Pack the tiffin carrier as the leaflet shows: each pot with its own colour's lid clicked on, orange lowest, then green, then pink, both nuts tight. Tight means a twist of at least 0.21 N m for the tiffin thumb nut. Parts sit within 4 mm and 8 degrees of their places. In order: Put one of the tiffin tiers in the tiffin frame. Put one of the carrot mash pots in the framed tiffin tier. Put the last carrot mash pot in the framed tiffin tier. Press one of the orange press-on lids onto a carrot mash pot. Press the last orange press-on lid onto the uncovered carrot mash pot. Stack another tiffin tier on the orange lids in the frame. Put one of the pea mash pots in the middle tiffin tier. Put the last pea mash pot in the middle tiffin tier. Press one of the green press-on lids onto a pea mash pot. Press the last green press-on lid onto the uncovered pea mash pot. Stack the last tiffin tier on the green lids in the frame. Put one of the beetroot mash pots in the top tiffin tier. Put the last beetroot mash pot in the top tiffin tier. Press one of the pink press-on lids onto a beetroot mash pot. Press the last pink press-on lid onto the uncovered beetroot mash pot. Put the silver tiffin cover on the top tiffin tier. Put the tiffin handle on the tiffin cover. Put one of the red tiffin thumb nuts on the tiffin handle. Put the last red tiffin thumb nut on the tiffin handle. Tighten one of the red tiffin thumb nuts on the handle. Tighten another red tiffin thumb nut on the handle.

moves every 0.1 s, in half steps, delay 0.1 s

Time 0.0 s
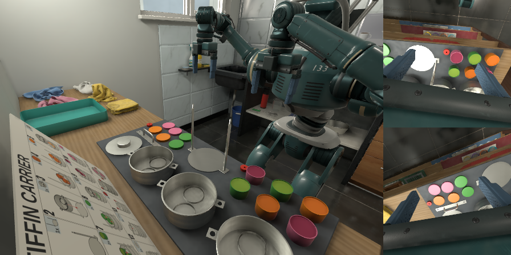C528 R514535448500600499555499417110e540484519 L563538385500600500555501417110e601517330

hold
B501498501
B505493504
B511486509
B516478513
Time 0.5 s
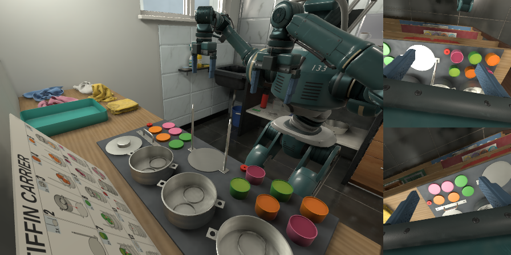C528 R511534448500600499556500417110e536484519 L560538385499600500556501417110e600517330

B520473516
B523469518
B525467520
B526466520
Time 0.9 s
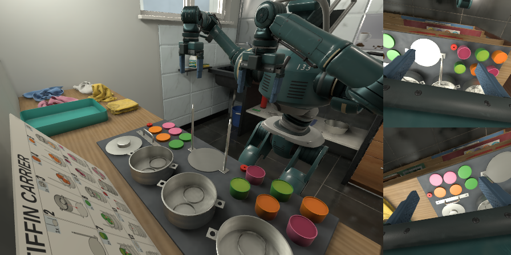C528 R496535447500600500560499420110e517484519 L548538387499600500561501420110e591517334

B525467520
B522470518
B519475516
B515481512
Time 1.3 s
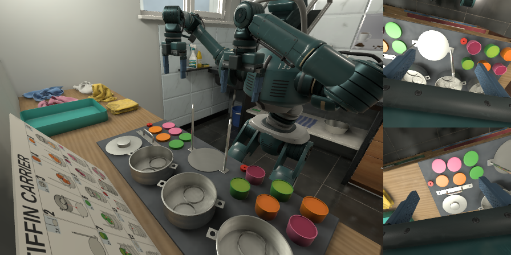C528 R480535445500600500565499424110e498484518 L536538388500600500565500424110e581517337

B509487508
B504494503
hold
hold
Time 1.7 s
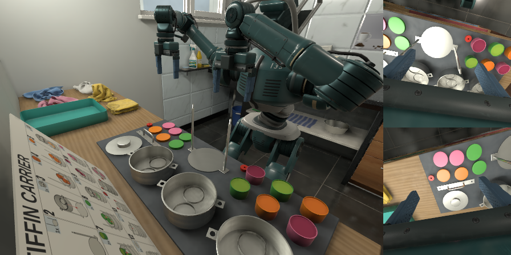C528 R476535444500600499566499425110e493484517 L533538388500600500566500425110e579517338

hold
hold
hold
hold
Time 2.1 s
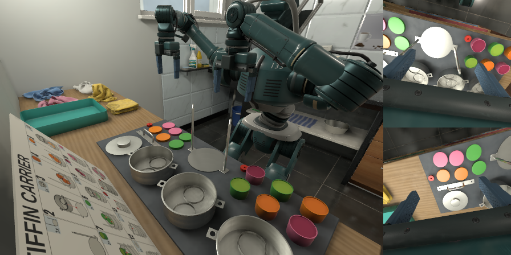C528 R476535444500600500566499425110e493484517 L533538388499600500566501425110e579517338

R496498502498502500500
R492494508496504500500
R490492512494508500500
R487490517494510500500e509506522
R485488519492512500500e511508528
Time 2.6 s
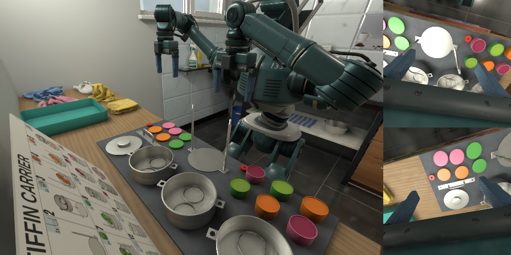C528 R475533446500600496562497422110e494485521 L533538388499600500566501425110e579517338

R481486523488514498500e509514534
R479486527486516499500e510520538
R479486531486516499500e512524540
R479486533484518497500e512530544
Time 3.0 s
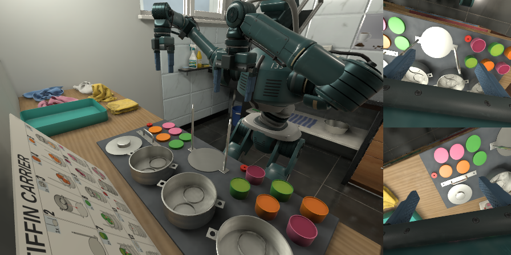C528 R470531451500599487554489416110e496489529 L533538388499600500566501425110e579517338

R477488533482518495500e510534544
R477490533480520495500e508540544
R477492531478520493500e508548544
R479496529478518493500e506554540
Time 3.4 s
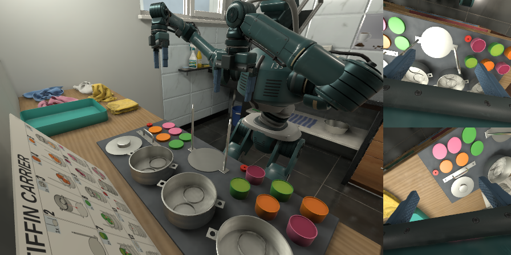C528 R466528458501596473541475412110e498498538 L533538388499600500566501425110e579517338

R481498525476516491500e501560536
R483502519476514489500e497564530
R484504511475512487500e493568522
R488506502475508485500e489572514
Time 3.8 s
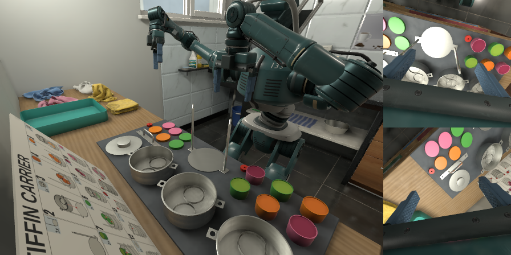C528 R462528463504590456529457415110e497512545 L533538388499600500566501425110e579517338

R490506492473506485500e484574507
R493506480475502485500e478570495
R497504468475498487500
R500502458477494487500e467566475
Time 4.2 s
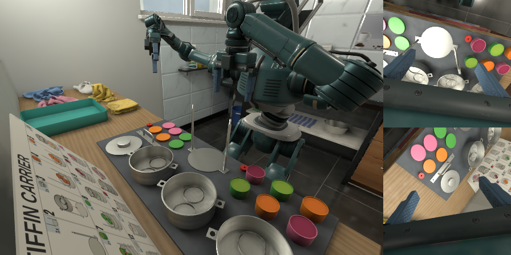C528 R460529460512579439521438424110e492527543 L533538388499600500566501425110e579517338

R506496448479492487500e458562462
R512492439481488487500e458546454
R519486429486486489500e456534444
R523482421490484488500e453522434
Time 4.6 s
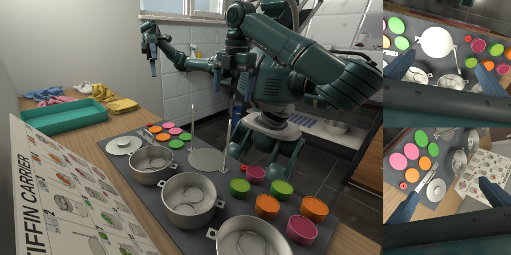C528 R462529449523567430520426435110e484537534 L533538388500600500566500425110e579517338

R527482415494484488500e453514424
R528488411501488486500e455502416
R530498405511492482500e458494410
R530508401521496479500e462480403
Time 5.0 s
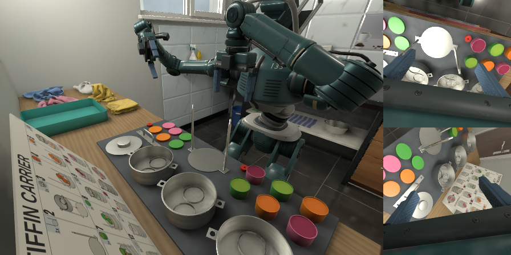C528 R468525430537564432519424438110e474538516 L533538388499600500566500425110e579517338

R530518403531500479500e470472405
R528524413537506482500e476462407
R527528419540510488500e486456412 Le500500500
R523530427542514494500e493450416
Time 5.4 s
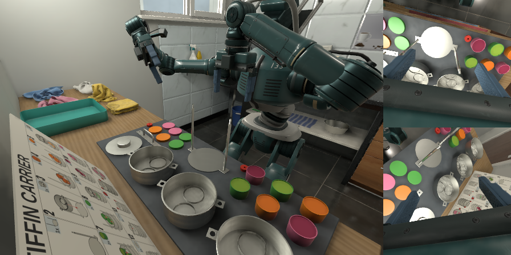C528 R474529410546572448508439421110e468531496 L533538388500600500566500425110e579517338

R521528435542516500500e501444424
R518526445540518504500e507444432
R512522453538522508500e511446433
R506514460537522513500e515448435
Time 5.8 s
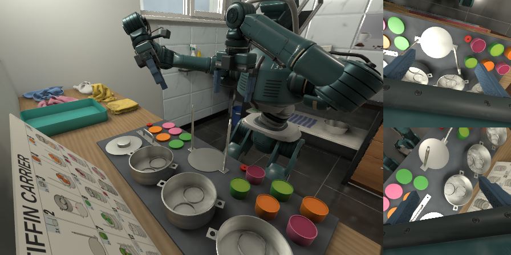C528 R478535397541586468497466406110e469519480 L533538388500600500566500425110e579517338

R503514468533524517500e518450443
R497510472529524519500e522448453
R493504478527524521500e526448459
R491500484523522521500e527452463
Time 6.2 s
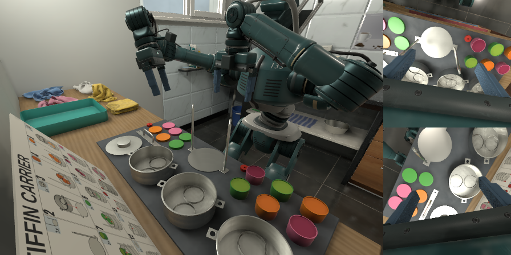C528 R478538390525595484483488402110e474508469 L533538388500600500566500425110e579517338

R490498488519522519500e525460471
R488494490515520519500e523466475
R488492492513518517500e521470477
R488492494511516516500e519474483
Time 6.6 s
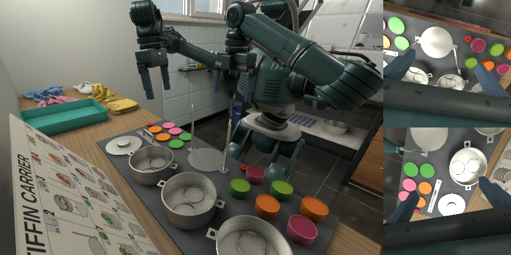C528 R475537388510599495468498405110e479501463 L533538388500600500566500425110e579517338

R490494496506512512500e513482487
R492494498504508510500e512486492
R496496500504506506500e508490494
hold
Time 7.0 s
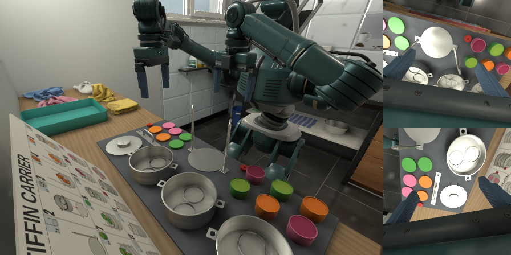C528 R473536387501600499461500408110e481497461 L533538388500600500566500425110e579517338

hold
hold
hold
R502524498500500500460 L517502475500504500461e533488483
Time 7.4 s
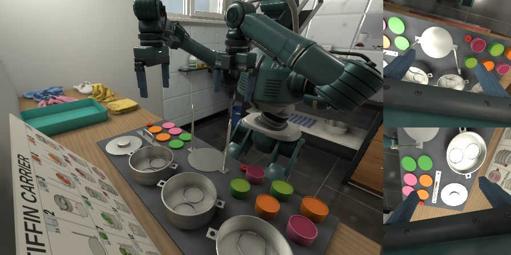C528 R473535388501600500460500408110e481497460 L533538388499600500566501425110e579517338

R504550496500500500460 L536502448500506500500e571478465
R506574494500500500460 L553502424500510500500e600470458
R506586496500498502460 L559504414500512500500e615470463
R508594496500498502460 L562504409500512498500e621472471
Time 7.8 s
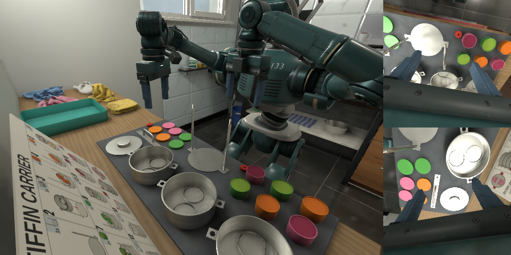C528 R474549387500600500460500408077e478503461 L542539373499600500561500420080e598511330

R508596496500500500460 L562502409500512498500e619478481
R506596496500500500460 L564502409500512500500e616482491
R506592496500500500463 L562504411500512500500e604498496
R504576496 L553502424500510500500e578508499
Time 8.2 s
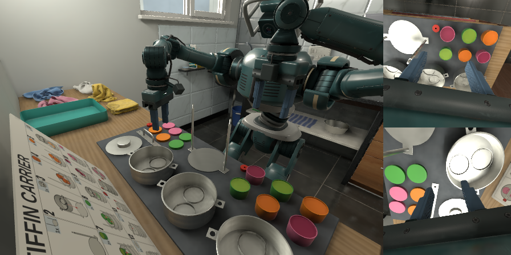C528 R475570386500600500460500408041e476511461 L556540354499600500553501415071e622508327

R502556498 L540502442500508498500
R500530500 L521502469
hold
L500500498
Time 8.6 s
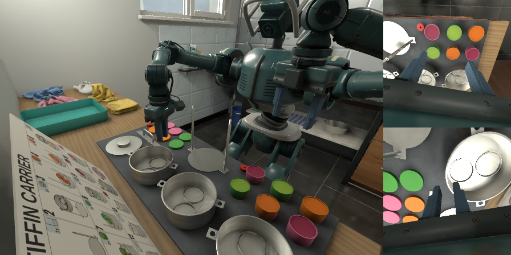C528 R476577385500600500460500408022e475514460 L561540346500600501550500413071e629511327

hold
R500502500
R500518500
R500538502
R498554502
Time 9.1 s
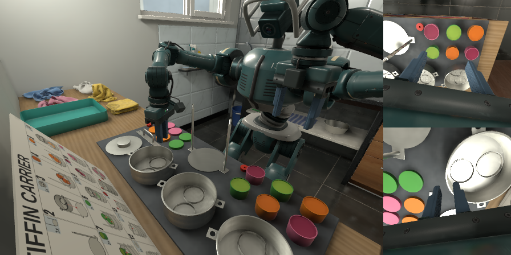C528 R476581385500600500460500408022e475516460 L561540346500600500550500414071e629511327

R498558500
R498548500
R500534500498500500478
R500518500
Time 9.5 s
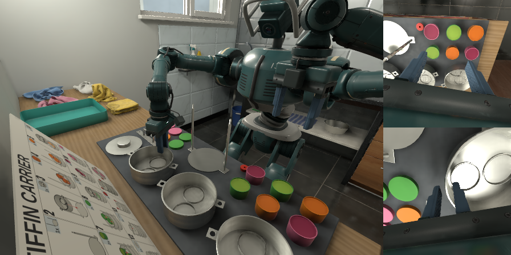C528 R475591386500600500460500408019e474521459 L561540346500600500550500414071e629511327

R500508500
hold
hold
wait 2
R500472500500502500500
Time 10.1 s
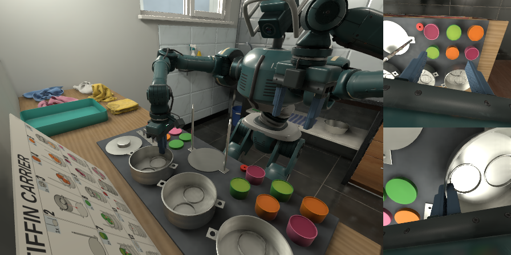C528 R475592386500600500460500408003e474522459 L561540346500600500550500414071e629511327

R500442500500506500500
R500412500500508502500
R500398500500510500500e510446506
R500392500500512500500
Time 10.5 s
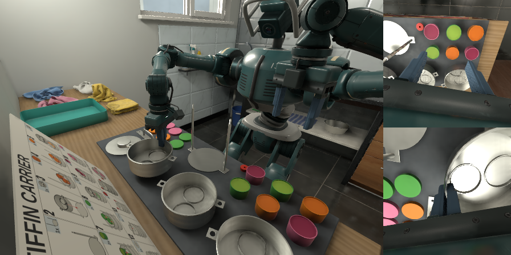C528 R475579386500600500456500410003e475514461 L561540346500600500550500414071e629511327

R504394500500512500500
R516398503500514500500
R530402507498514500500
R552412510498514502500
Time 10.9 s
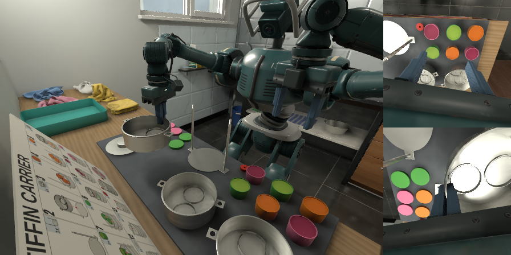C528 R478557386500600500448500415003e478504462 L561540346500600500550500414071e629511327

R569426515500514502500
R585442519500514500500
R593458520500514498500e518460509
R599470520500514498500e520462505
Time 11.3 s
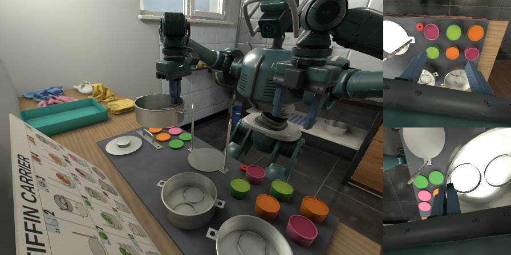C528 R493542389499600500439500421003e482495463 L561540346500600500550500414071e629511327

R601474522500512500500e522464501
R601476522500512500500e524466497
R601478522500512500500e528466493
R597492520500512500500e528470491
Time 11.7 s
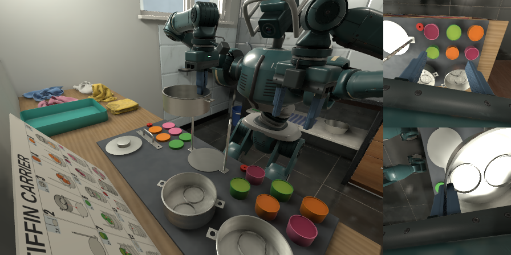C528 R514537394499600500432500427003e487487463 L561540346500600500550500414071e629510327

R589508518500512500500
R557538512500510498500
R520564505500506498500
R500572502
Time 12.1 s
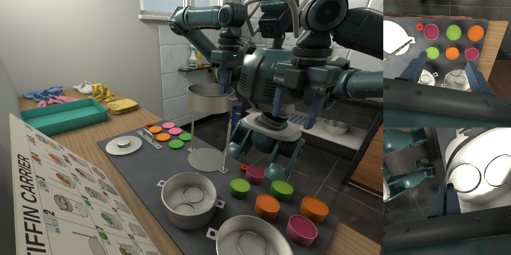C528 R530542397500600501426500432003e489486460 L561540346500600500550500414071e629511327

R498556500
R500532500
hold
hold
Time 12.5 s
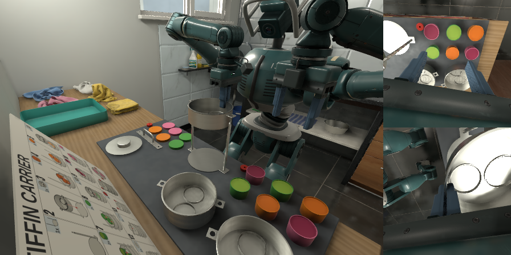C528 R530552397500600501426500433003e487489459 L561540346500600500550500414071e629511327

hold
R500506498498500502500
R498514498
R500520498
R500518500
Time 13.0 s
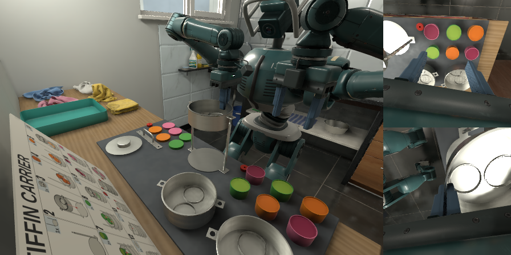C528 R529554397499600500426500433003e487490458 L561540346500600500550500414071e629511327

R500510500
hold
hold
R500504500 L494526488500496500500
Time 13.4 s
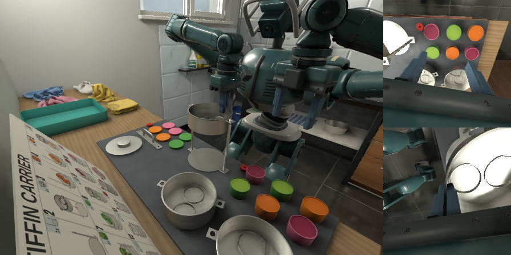C528 R529556397499600500426500433003e487491458 L561540346500600500550500414071e629511327

R500510500 L487554477500492500500
R500514500 L483578465500490500500
R500518500e500502498 L478590459500490502500
R500534500e498508494 L476596457500488502500
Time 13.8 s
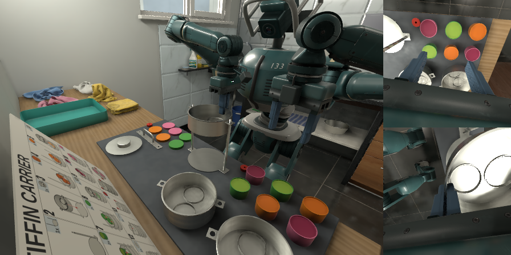C528 R529558397499600500426500433003e486492457 L558552341500600500555500417071e629517325

R500552500e494516488 L478598457500486500500
R500568500500500498500e491524484 L478598459500486500500
R500576500 L478596463498488502500
R502582500 L485584475498490502500
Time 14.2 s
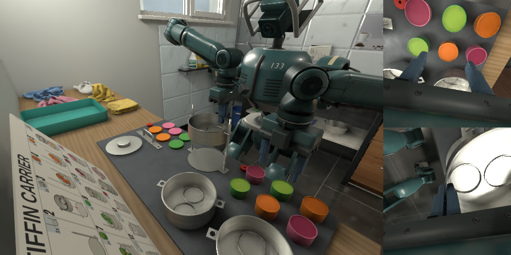C528 R529571397500600500426500433003e485497454 L553573332500600501563501422071e627524324

R502578500 L493564486500492502500
R502570502 L498536496
R500558500
R500542500 L500500500498500500500
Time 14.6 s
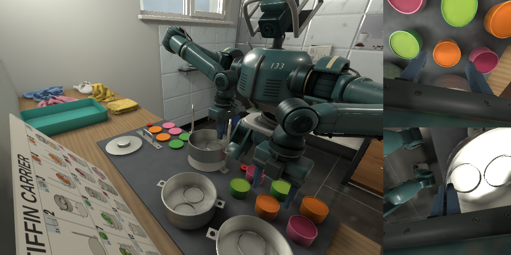C528 R529587397500600500426500433003e484504449 L551585329499600501567501425071e627528324

R500528500
R500512500 L500500500
hold
hold
